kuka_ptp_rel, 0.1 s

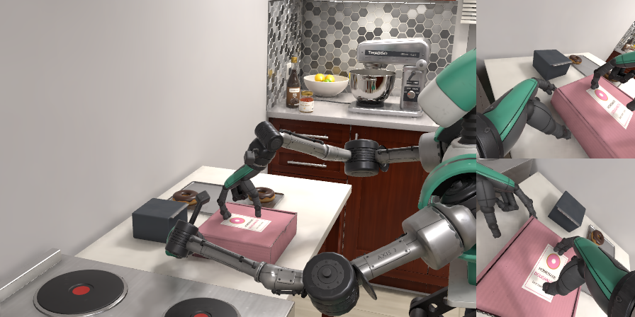R joints 80 14 -59 79 45 -96 52, 588 -9 89, -20 1 -98, 98 -2 -20, 73, tips 15 4 124, 24 93 125, 7 92 125, -10 40 66, -21 39 59. L joints 64 31 -42 58 103 -63 -1, 645 122 46, -27 -74 -62, -94 35 0, 90, tips 15 6 125, 24 -98 126, 6 -99 125, -10 -40 66, -22 -39 59. Torso joints 232. Base. Camera 103 1293 681, 34 -89 -30, -93 -36 0

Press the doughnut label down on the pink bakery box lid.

R: PTP_REL {A1 0.60, A2 0.94, A3 0.95, A4 1.62, A5 0.58, A6 -1.06, A7 -0.47}
R: GRIP(71.5)
R: SET_index({index_x 0.0, index_y -1.1, index_z -0.4})
R: SET_middle({middle_x -0.5, middle_y -2.0, middle_z -0.1})
L: PTP_REL {A1 0.98, A2 0.21, A3 0.34, A4 -0.94, A5 0.20, A6 -1.16, A7 -0.22}
L: GRIP(89.3)
